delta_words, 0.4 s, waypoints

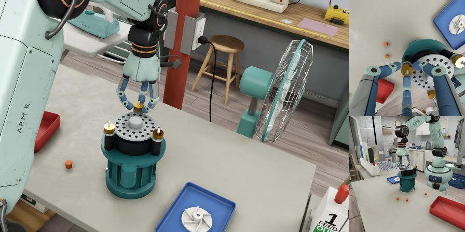R -25 516 765, 0 100 1, -21 1 -98, 30, tips 0 -23 147, 20 12 147, -20 12 146. Base. Camera 733, 8 58 81, 99 -13 0

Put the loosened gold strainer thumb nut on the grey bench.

R up 1 near 1 tipaway 0 close 22t500506500i495497500m504498501 B499500500
